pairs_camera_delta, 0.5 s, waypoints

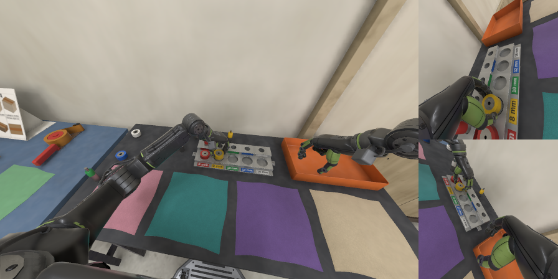R 345 77 470, 1 72 69, -41 -63 66, 52, tips 15 13 125, 24 80 126, 6 81 126, -10 40 66, -21 39 59. L 44 64 652, 1 73 68, -87 34 -35, 39, tips 15 -21 124, 24 -74 126, 6 -75 125, -10 -42 56, -22 -42 51. Base. Head 9 43. Camera 1398, 0 -72 -69

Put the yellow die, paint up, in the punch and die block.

R: position x=+0 y=+0 z=+0 thumb thumb_x=+0 thumb_y=-1 thumb_z=+0 index index_x=+0 index_y=+0 index_z=+0 middle middle_x=+0 middle_y=+0 middle_z=+0 ring ring_x=+0 ring_y=+0 ring_z=+0 little little_x=-1 little_y=+0 little_z=+0 | L: position x=+0 y=+6 z=+5 grip=-15 thumb thumb_x=+1 thumb_y=-24 thumb_z=-6 index index_x=-2 index_y=+14 index_z=-3 middle middle_x=+0 middle_y=+12 middle_z=-4 ring ring_x=+0 ring_y=+0 ring_z=+0 little little_x=+0 little_y=+0 little_z=+0 | base forward=+0 left=+0 turn_left=+0.0
